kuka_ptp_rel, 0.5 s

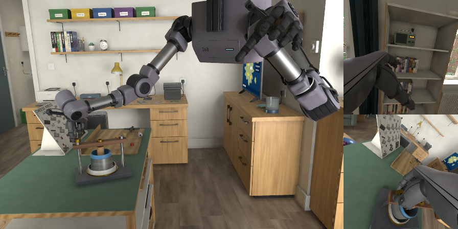R joints 40 10 43 -22 -105 125, 514 -470 195, 0 -1 -100, -70 -71 1, 16, tips 22 34 123, 22 62 125, 5 67 125, -12 43 55, -28 40 51. L joints 19 38 126 2 -74 80, 567 429 598, 79 -15 -59, -46 -78 -42, 96, tips 15 12 123, 26 -105 124, 5 -106 125, -16 -106 122, -40 -102 103. Torso joints 802. Base. Camera 1095 722 607, -69 -68 -24, -70 71 -2

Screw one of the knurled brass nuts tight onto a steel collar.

R: PTP_REL {A1 0.28, A2 0.03, A3 -0.46, A4 0.07, A5 0.02, A6 0.52}
R: GRIP(16.1)
R: SET_thumb({thumb_x 0.2, thumb_y -21.7, thumb_z 8.5})
R: SET_index({index_x 0.7, index_y 11.7, index_z 4.1})
R: SET_middle({middle_x 0.0, middle_y 14.8, middle_z 5.9})
L: PTP_REL {A1 0.07, A2 -0.15, A3 -0.04, A4 -0.07, A5 -0.01, A6 -0.10}
